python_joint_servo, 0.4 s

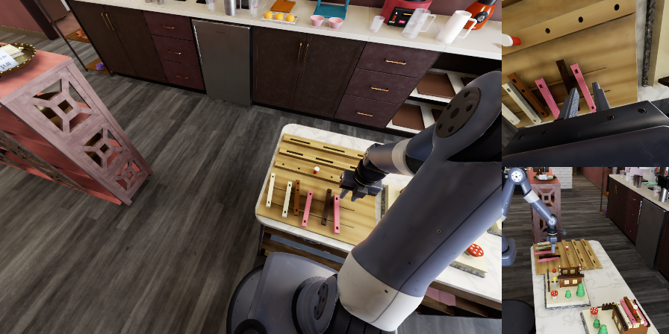R joints 4 35 106 -1 39 -7, 434 -27 104, 0 -1 -100, 7 -100 1, 29. Torso joints 537. Base. Camera 8 180 752, 53 21 -82, 37 -93 0
arm.servo_j([0.068, 0.615, 1.843, -0.012, 0.684, -0.130])
arm.gripper.move(0.029)
torso.move(0.537)
base.move(0.000, 0.000, 0.000)

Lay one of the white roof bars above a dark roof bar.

arm.servo_j([-0.204, 0.623, 1.905, 0.005, 0.613, 0.101])
